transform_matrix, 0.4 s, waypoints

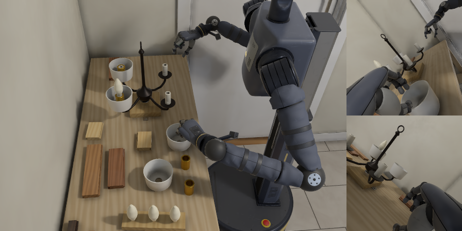R 393 -324 963, 47 24 -85, 76 38 53, 32, tips 15 14 124, 15 79 126, 6 44 74, -10 40 66, -21 39 60. L 356 205 946, 28 -45 -85, -46 71 -53, 21, tips 15 -30 123, 24 -68 125, 6 -65 124, -10 -40 65, -21 -39 59. Base. Camera 389 1093 1894, 2 -72 -69, -100 -3 0
right matrix: -0.446 0.759 0.474 0.393 0.895 0.378 0.238 -0.324 0.001 0.530 -0.848 0.963; gripper: 0.032; thumb: 0.015 0.014 0.124; index: 0.015 0.079 0.126; middle: 0.006 0.044 0.074; ring: -0.010 0.040 0.066; little: -0.021 0.039 0.060
left matrix: -0.843 -0.457 0.283 0.356 -0.537 0.712 -0.451 0.205 0.005 -0.533 -0.846 0.946; gripper: 0.021; thumb: 0.015 -0.030 0.123; index: 0.024 -0.068 0.125; middle: 0.006 -0.065 0.124; ring: -0.010 -0.040 0.065; little: -0.021 -0.039 0.059
base: 0.000 0.000 0.000

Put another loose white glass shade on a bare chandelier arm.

right index: 0.015 0.079 0.125; middle: 0.006 0.044 0.075; little: -0.021 0.040 0.060
left matrix: -0.843 -0.458 0.283 0.357 -0.538 0.713 -0.450 0.204 0.004 -0.532 -0.847 0.888; gripper: 0.026; thumb: 0.015 -0.026 0.124; index: 0.023 -0.067 0.125; middle: 0.006 -0.067 0.125; ring: -0.010 -0.041 0.066; little: -0.022 -0.039 0.060
